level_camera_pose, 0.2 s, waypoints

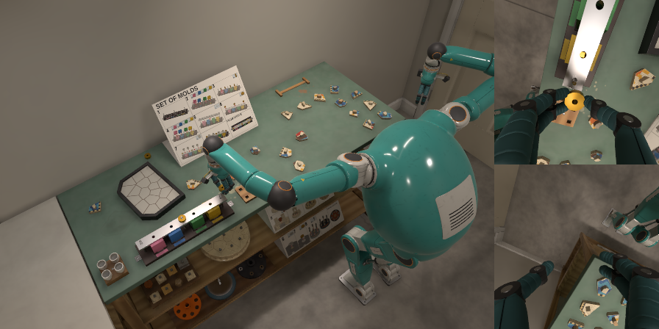R 701 1245 1407, 1 100 0, -44 0 -90, 67, tips 0 -43 145, 12 42 147, -12 42 147. L -186 1231 931, 0 100 1, -75 0 66, 19, tips 0 18 145, 12 -18 146, -12 -18 146. Base. Camera 1354, -6 76 64, 100 7 0
R675811602501600500456500410067t500500500i500500500m500500500 L453808483500600501425500566019t500500500i500500500m500500500 B500500500

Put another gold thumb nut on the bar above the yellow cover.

R675811602501600500456500410068 L452809482500600501425500566004t500486494i500512496m500510497
